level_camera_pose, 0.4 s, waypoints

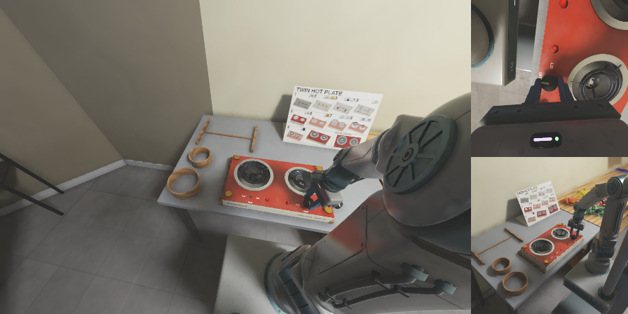R 271 537 259, -15 99 -1, -9 0 100, 32. Base. Camera 633, 0 75 66, 100 0 0
R568634315485599499491500600032 B500500500

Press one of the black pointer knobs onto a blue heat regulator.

R568636315485599499491500600000
